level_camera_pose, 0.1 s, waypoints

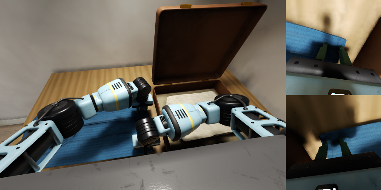R 13 579 134, 0 100 0, -99 0 -15, 36. L -5 579 337, 0 100 1, 99 -1 15, 35. Base. Head -8 52. Camera 1356, 0 79 62, 100 0 0
R503645284500600500401500485036 L499645334500600501599499515035 B500500500 E500500

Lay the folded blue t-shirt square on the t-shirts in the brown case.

R504645284500600500401500486036 L499646334501600500599499515036 E498500
